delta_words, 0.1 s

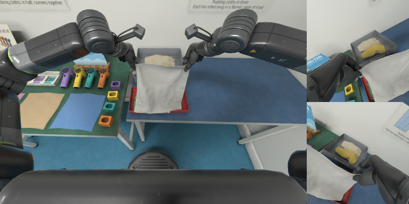R 146 320 393, -21 98 0, 0 0 100, 0, tips 16 36 126, 24 48 125, 7 49 127, -10 43 56, -22 42 51. L -86 320 393, 21 98 1, 1 0 -100, 0, tips 15 -44 125, 25 -48 125, 6 -49 125, -10 -43 56, -22 -42 51. Base. Head 0 55. Camera 1378, 0 84 54, 100 0 0

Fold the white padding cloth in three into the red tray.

R left 1 up 3 away 8t505543477i494483491m496480486r500500500l500500500 L up 2 away 8 tipaway 0t506461477i492518491m498517489r500500500l500500500 B500500500 E500499
